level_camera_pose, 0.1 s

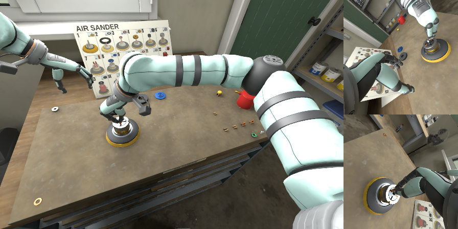R -143 367 295, 5 98 19, -98 8 -20, 0, tips 14 33 105, 16 44 106, 5 38 53. L -284 312 378, 0 100 0, -86 0 -51, 62, tips 12 -2 105, 20 -76 105, 5 -77 106. Base. Head -21 36. Camera 478, 6 74 67, 100 -8 0
R464592324505598519402508480000t500500500i500500500m500500500 L429578345500600500414500449062t500500500i500500500m500500500 B500500500 E500500

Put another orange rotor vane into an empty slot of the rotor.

R464592324504598518402508480000t502509497i500490496m500500501
